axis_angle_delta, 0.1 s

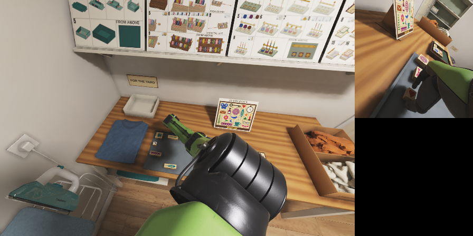R 359 -487 37, 0 0 -100, -86 -50 0, 18, tips 15 24 124, 15 69 125, 6 44 74, -10 40 66. Base. Head -52 49. Camera 99 -62 828, 41 -52 -75, -78 -62 0

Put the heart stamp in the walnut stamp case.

position: 0.0 0.0 -0.3; rotation: 0.24 -0.97 -0.07 0.1; thumb: 0.0 0.0 0.0; index: 0.0 0.0 0.0; middle: 0.0 0.0 0.0; ring: 0.0 0.0 0.0
base: 0.0 0.0 0.0
head: 0.1 0.0
